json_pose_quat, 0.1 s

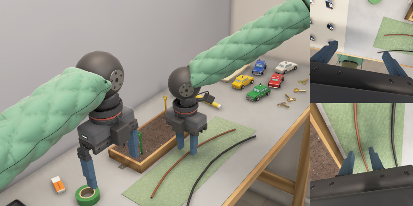R 680 -351 29, -1 0 -100, -100 4 1, 36. L 640 -43 188, 0 0 -100, 0 -100 0, 110. Camera 168 333 670, 59 -64 -50, -76 -64 -7
{"right": {"position": [0.680, -0.351, 0.029], "rotation": [0.003, 0.692, -0.722, -0.003], "gripper": 0.036}, "left": {"position": [0.640, -0.043, 0.188], "rotation": [0.001, -1.000, -0.001, 0.001], "gripper": 0.110}}

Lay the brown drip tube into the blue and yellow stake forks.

{"right": {"position": [0.680, -0.350, 0.027]}}
